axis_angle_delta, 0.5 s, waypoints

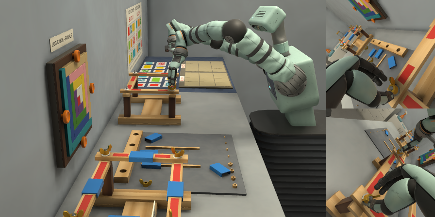R 596 -154 197, 9 0 -100, -10 100 0, 21, tips 13 23 105, 18 56 105, 4 56 105. L 589 147 194, 4 0 -100, -24 -97 -1, 21, tips 13 -22 104, 18 -56 106, 4 -56 105. Base. Camera 513 1709 625, 7 -94 -33, -100 -7 0

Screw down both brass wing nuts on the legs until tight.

right position: 0.0 0.2 -1.8; rotation: -0.11 -0.05 0.99 9.9; gripper: 2.0; thumb: 0.1 0.0 -0.1; index: 0.0 0.1 0.0; middle: 0.0 -0.1 0.0
left position: 0.1 0.1 -1.7; rotation: 0.01 0.10 -0.99 22.5; thumb: 0.0 -0.1 0.0; index: -0.1 0.0 0.0; middle: 0.0 0.0 0.1
base: 0.0 0.0 0.0
